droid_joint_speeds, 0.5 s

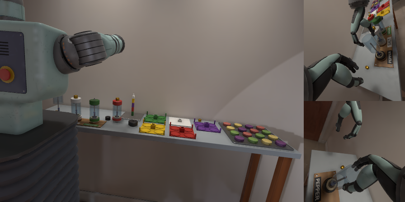R joints 101 25 -92 110 72 -67 100, 379 115 1026, -2 2 -100, 77 64 0, 48, tips 12 8 105, 20 69 106, 5 68 105. L joints 104 100 -117 135 86 -33 28, 371 263 1046, 0 -1 -100, -77 64 0, 23, tips 13 -21 105, 20 -57 105, 5 -57 105. Torso joints 319. Base. Camera -521 -509 1244, 97 9 -24, 11 -99 8

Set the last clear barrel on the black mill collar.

[-0.24, -0.12, -0.14, -0.12, -0.33, 0.06, 0.07, 0.59, 0.000, 0.000, 0.000, 0.000, 0.000, 0.000, 0.000, 0.000, 0.000, 0.00, 0.00, 0.00, 0.00, 0.00, 0.00, 0.00, 0.71, 0.000, 0.000, 0.000, 0.000, 0.000, 0.000, 0.000, 0.000, 0.000, -0.001, 0.000, 0.000, 0.000]
